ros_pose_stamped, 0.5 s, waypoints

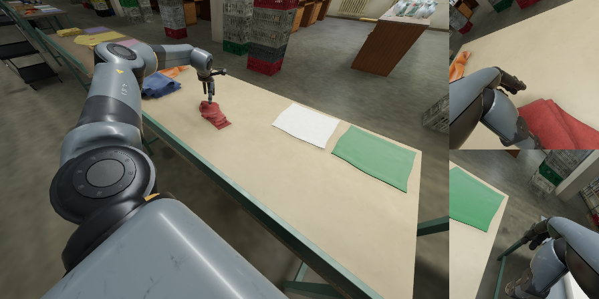R 529 -365 1000, 0 0 -100, 94 -33 0, 70, tips 17 4 123, 27 90 125, 6 90 124, -16 90 121. L 645 561 874, -10 -7 -99, -78 -62 13, 96, tips 17 13 122, 29 -102 125, 6 -107 124, -18 -107 121. Base. Head 38 50. Camera 111 48 1311, 51 40 -77, 62 -79 0
right_pose: {position: {x: 0.5291, y: -0.3647, z: 1.0002}, orientation: {x: -0.816, y: -0.577, z: 0.001, w: 0.000}}
right_gripper: {position: 0.0699}
right_thumb: {thumb_x: 0.0169, thumb_y: 0.0036, thumb_z: 0.1232}
right_index: {index_x: 0.0275, index_y: 0.0897, index_z: 0.1246}
right_middle: {middle_x: 0.0056, middle_y: 0.0901, middle_z: 0.1242}
right_ring: {ring_x: -0.0165, ring_y: 0.0903, ring_z: 0.1212}
left_pose: {position: {x: 0.6446, y: 0.5614, z: 0.8744}, orientation: {x: 0.898, y: -0.435, z: -0.031, w: 0.056}}
left_gripper: {position: 0.0960}
left_thumb: {thumb_x: 0.0170, thumb_y: 0.0128, thumb_z: 0.1219}
left_index: {index_x: 0.0286, index_y: -0.1018, index_z: 0.1249}
left_middle: {middle_x: 0.0056, middle_y: -0.1073, middle_z: 0.1244}
left_ring: {ring_x: -0.0180, ring_y: -0.1066, ring_z: 0.1210}
base: {forward: 0.0000, left: 0.0000, turn_left: 0.000}
head: {pan: 0.665, tilt: 0.873}

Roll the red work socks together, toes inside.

right_pose: {position: {x: 0.5293, y: -0.3648, z: 0.9999}, orientation: {x: -0.816, y: -0.577, z: 0.001, w: 0.001}}
right_gripper: {position: 0.0700}
right_thumb: {thumb_x: 0.0170, thumb_y: 0.0035, thumb_z: 0.1232}
right_index: {index_x: 0.0272, index_y: 0.0903, index_z: 0.1245}
right_middle: {middle_x: 0.0056, middle_y: 0.0903, middle_z: 0.1242}
right_ring: {ring_x: -0.0162, ring_y: 0.0905, ring_z: 0.1212}
left_pose: {position: {x: 0.6290, y: 0.5504, z: 0.8848}, orientation: {x: 0.893, y: -0.447, z: -0.024, w: 0.049}}
left_thumb: {thumb_x: 0.0166, thumb_y: 0.0126, thumb_z: 0.1221}
left_index: {index_x: 0.0286, index_y: -0.1050, index_z: 0.1239}
left_middle: {middle_x: 0.0056, middle_y: -0.1073, middle_z: 0.1243}
left_ring: {ring_x: -0.0181, ring_y: -0.1065, ring_z: 0.1209}
